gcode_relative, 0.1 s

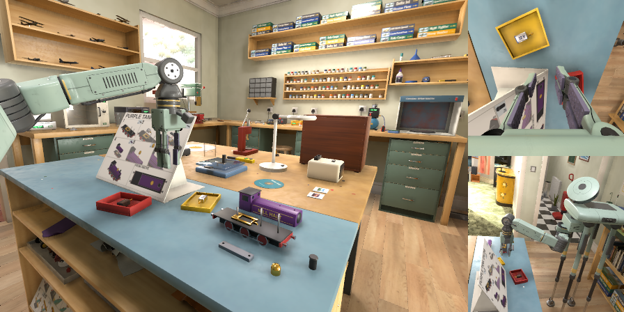R 700 219 140, 0 0 -100, -100 -5 0, 35. Base. Camera 258 -315 294, 80 56 -20, 57 -82 2

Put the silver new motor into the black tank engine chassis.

G91 G1 X8.3 Y-7.6 Z2.8 A-0.2 B-0.1 C-8.7 S35.1
